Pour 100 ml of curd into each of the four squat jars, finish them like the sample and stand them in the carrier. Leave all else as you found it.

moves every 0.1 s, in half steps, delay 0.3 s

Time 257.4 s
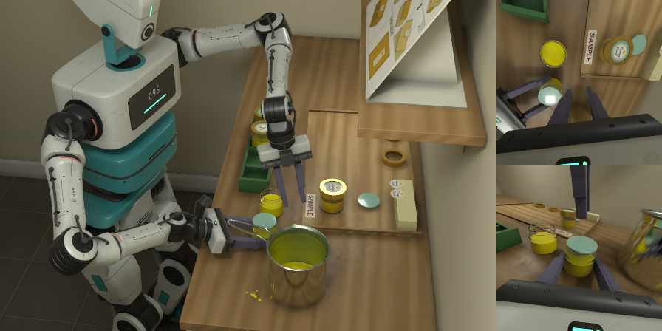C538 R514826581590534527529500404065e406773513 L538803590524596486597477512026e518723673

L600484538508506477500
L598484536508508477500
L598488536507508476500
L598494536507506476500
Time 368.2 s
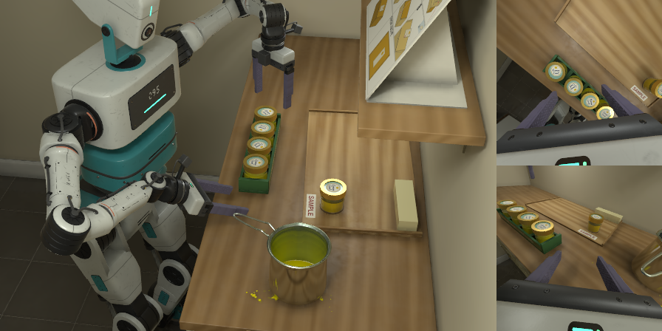C538 R493810597578550538543500410088e406753509 L518784681501600500568500427110e496738750

hold
hold
hold
hold
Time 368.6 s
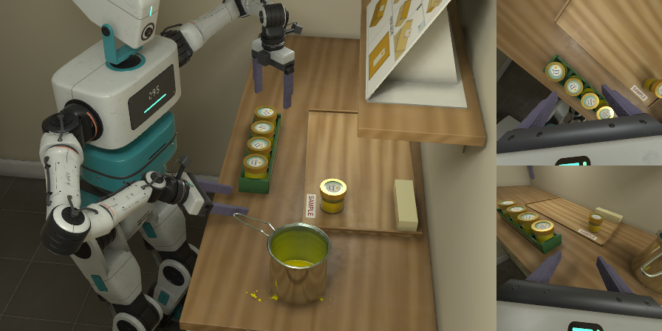C538 R493810596578550538543500410088e406753509 L518784681501600500568500427110e496738750

hold
hold
hold
hold
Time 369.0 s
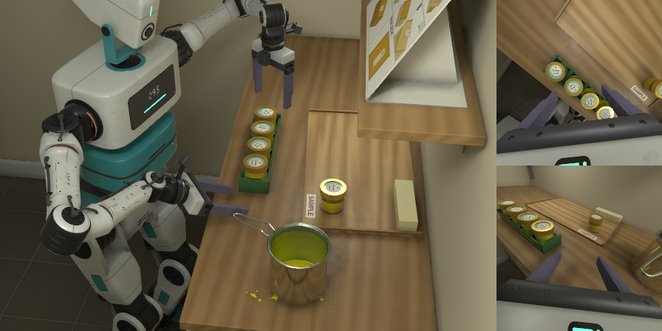C538 R493810596578550538543500410088e406753509 L518785681501600500568500427110e496738750

hold
hold
hold
hold
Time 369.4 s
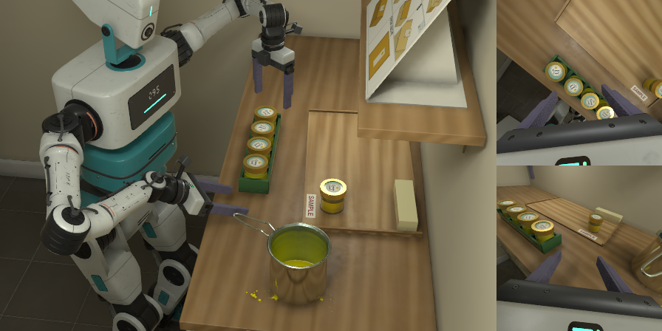C538 R493810596578550538543500410088e406753509 L518785681501600500568500427110e496738750

hold
hold
hold
hold
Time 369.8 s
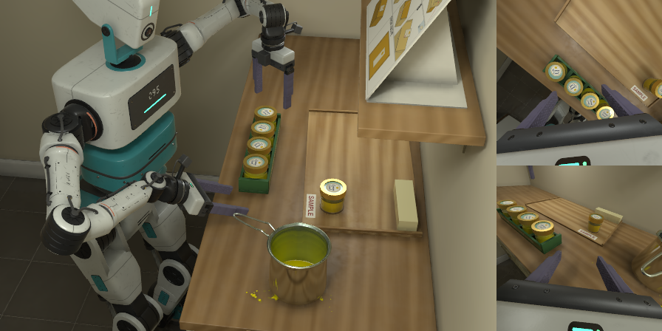C538 R493810596578550538543500410088e406753509 L518785681501600500568500427110e496738750

done
